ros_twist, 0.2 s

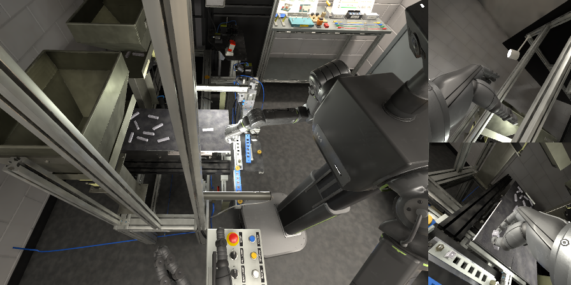R 337 -299 974, -1 -7 -100, 99 -15 0, 2, tips 13 29 104, 13 50 105, 5 37 55, -8 36 48, -18 35 44. L 548 194 1457, 15 -98 13, -88 -19 -43, 81, tips 13 10 103, 18 -89 104, 3 -89 105, -11 -90 102, -24 -88 86. Base. Camera 533 235 1793, -11 -55 -83, -99 17 2

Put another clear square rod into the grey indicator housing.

right_twist: {linear: {x: -0.039, y: 0.012, z: 0.012}, angular: {x: 0.67, y: -0.10, z: -0.02}}
right_gripper: {position: 0.000}
right_thumb: {thumb_x: 0.003, thumb_y: 0.007, thumb_z: 0.001}
right_index: {index_x: 0.000, index_y: 0.000, index_z: 0.000}
right_middle: {middle_x: 0.000, middle_y: 0.000, middle_z: 0.000}
right_ring: {ring_x: 0.000, ring_y: 0.000, ring_z: 0.000}
right_little: {little_x: 0.000, little_y: -0.004, little_z: 0.005}
left_twist: {linear: {x: 0.000, y: 0.000, z: 0.000}, angular: {x: 0.00, y: 0.00, z: 0.00}}
left_gripper: {position: 0.081}
left_thumb: {thumb_x: 0.000, thumb_y: 0.000, thumb_z: 0.000}
left_index: {index_x: 0.000, index_y: 0.000, index_z: 0.000}
left_middle: {middle_x: 0.000, middle_y: 0.000, middle_z: 0.000}
left_ring: {ring_x: 0.000, ring_y: 0.000, ring_z: 0.000}
left_little: {little_x: 0.000, little_y: 0.000, little_z: 0.000}
cmd_vel: {linear: {x: 0.000, y: 0.000}, angular: {z: 0.00}}
